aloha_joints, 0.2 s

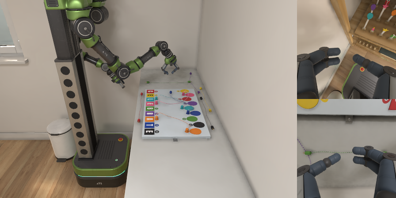R joints -30 28 88 -13 -79 -156, 608 66 969, -2 5 -100, -99 -10 1, 24, tips 0 -21 129, 12 20 130, -12 21 130. L joints -8 -57 122 20 -27 91, 214 254 783, 46 43 -78, 40 -88 -25, 25, tips 0 22 129, 12 -20 130, -12 -21 130. Torso joints 648. Base. Camera 485 -1477 1629, -3 87 -50, 100 2 -3
[-0.144, -0.988, 2.128, 0.341, -0.463, 1.588, 0.20, 0.000, 0.022, 0.129, 0.012, -0.020, 0.130, -0.012, -0.021, 0.130, -0.525, 0.487, 1.541, -0.228, -1.379, -2.729, 0.19, 0.000, -0.021, 0.129, 0.012, 0.020, 0.130, -0.012, 0.021, 0.130, 0.648, 0.000, 0.000, 0.000]

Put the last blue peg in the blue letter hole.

[-0.144, -0.988, 2.129, 0.341, -0.464, 1.588, 0.20, 0.000, 0.022, 0.130, 0.012, -0.020, 0.131, -0.012, -0.021, 0.130, -0.517, 0.481, 1.552, -0.220, -1.380, -2.735, 0.19, 0.000, -0.021, 0.129, 0.012, 0.021, 0.131, -0.012, 0.021, 0.131, 0.648, 0.000, -0.015, 0.000]
